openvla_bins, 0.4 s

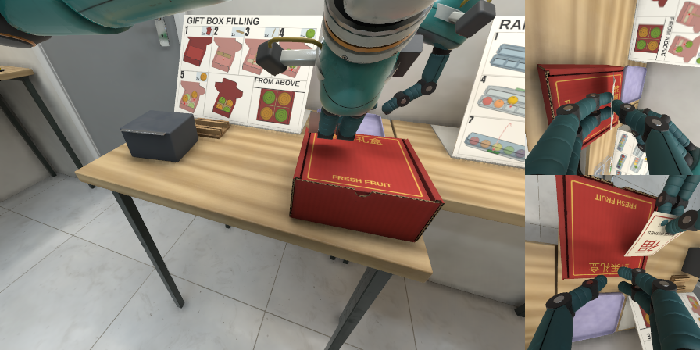R 191 -119 345, -29 71 64, -95 -29 -11, 14, tips 0 -16 145, 12 15 147, -12 15 146. L 99 -82 290, 19 14 97, 17 -98 10, 0, tips 0 6 145, 12 -7 146, -12 -6 146. Base. Head 20 37. Camera 273, 0 -80 -61

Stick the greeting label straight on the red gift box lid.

128 128 128 128 128 128 30 128 128 128 128 128 128 128 128 128 162 139 124 127 129 130 0 128 128 128 128 128 128 128 128 128 128 128 128 128 128
